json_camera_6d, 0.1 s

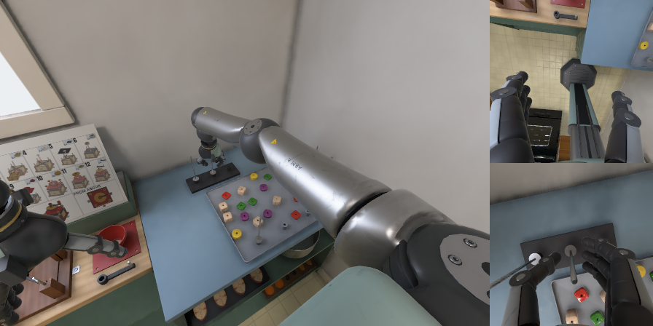R -151 -5 935, -8 46 88, 93 -29 24, 31, tips 0 -26 145, 23 25 147, 0 23 147, -23 25 147. L -289 184 339, 0 75 67, 85 -35 39, 126, tips 0 76 145, 23 -74 147, 0 -74 147, -23 -74 147. Base. Head -32 42. Camera 729, 0 -74 -67
{"right": {"position": [-0.151, -0.005, 0.935], "rotation": [-0.362, -0.839, 0.406, 0.928, -0.286, 0.237], "gripper": 0.031, "thumb": [0.000, -0.026, 0.145], "index": [0.023, 0.025, 0.147], "middle": [0.000, 0.023, 0.147], "ring": [-0.023, 0.025, 0.147]}, "left": {"position": [-0.289, 0.184, 0.339], "rotation": [-0.527, -0.567, 0.633, 0.850, -0.351, 0.393], "gripper": 0.126, "thumb": [0.000, 0.076, 0.145], "index": [0.023, -0.074, 0.147], "middle": [0.000, -0.074, 0.147], "ring": [-0.023, -0.074, 0.147]}, "base": [0.000, 0.000, 0.000], "head": [-0.554, 0.728]}

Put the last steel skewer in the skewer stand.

{"right": {"position": [-0.150, -0.003, 0.932], "rotation": [-0.362, -0.839, 0.406, 0.928, -0.286, 0.237], "gripper": 0.033, "thumb": [0.000, -0.026, 0.145], "index": [0.023, 0.025, 0.147], "middle": [0.000, 0.024, 0.147], "ring": [-0.023, 0.025, 0.147]}, "left": {"position": [-0.289, 0.184, 0.339], "rotation": [-0.527, -0.567, 0.633, 0.850, -0.350, 0.394], "gripper": 0.126, "thumb": [0.000, 0.076, 0.145], "index": [0.023, -0.074, 0.147], "middle": [0.000, -0.074, 0.147], "ring": [-0.023, -0.074, 0.147]}, "base": [0.000, 0.000, 0.000], "head": [-0.554, 0.729]}
